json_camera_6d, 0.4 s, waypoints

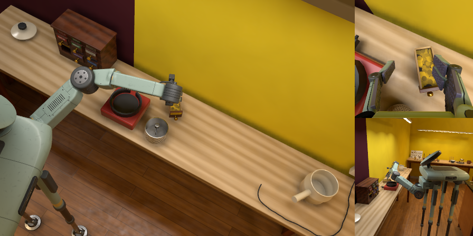R -41 -103 1547, -9 -3 100, 99 9 9, 78. Base. Camera 1377, 12 -50 -86
{"arm": {"position": [-0.041, -0.103, 1.547], "rotation": [0.095, -0.995, -0.026, 0.992, 0.093, 0.089], "gripper": 0.078}, "base": [0.000, 0.000, 0.000]}

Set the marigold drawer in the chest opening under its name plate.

{"arm": {"position": [-0.004, -0.079, 1.562], "rotation": [-0.056, -0.998, 0.025, 0.986, -0.051, 0.162], "gripper": 0.078}, "base": [0.000, 0.000, 0.000]}
